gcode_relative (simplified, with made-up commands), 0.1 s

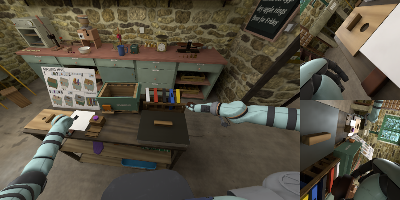R 435 -298 1131, 82 -6 -58, 7 100 1, 23, tips 13 21 104, 13 76 106, 5 38 53. L 458 524 910, -5 1 -100, -21 -98 0, 26, tips 13 -13 91, 13 -66 91, 5 -37 62. Base. Head -6 45. Camera 75 -9 1567, 70 -8 -71, -11 -99 0

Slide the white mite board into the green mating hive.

T1 G91 G1 X0.0 Y0.0 Z0.0 A0.0 B0.0 C0.0 S7.7
T2 G91 G1 X4.3 Y-1.0 Z-2.7 A0.0 B0.0 C0.0 S25.6
